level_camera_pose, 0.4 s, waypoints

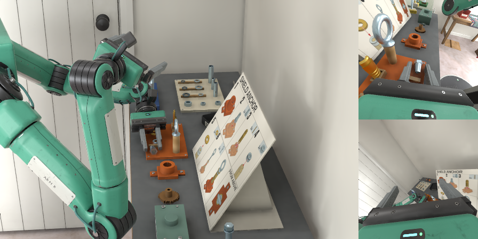R -87 496 1320, 45 7 89, 80 42 -43, 110. L -82 925 1631, 17 47 -87, -98 0 -19, 35. Camera 951, 0 45 89, 100 0 0
R478624580545507589580542457110 L479731658517547413402500481035

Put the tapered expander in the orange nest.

L479731658517547413402500481026
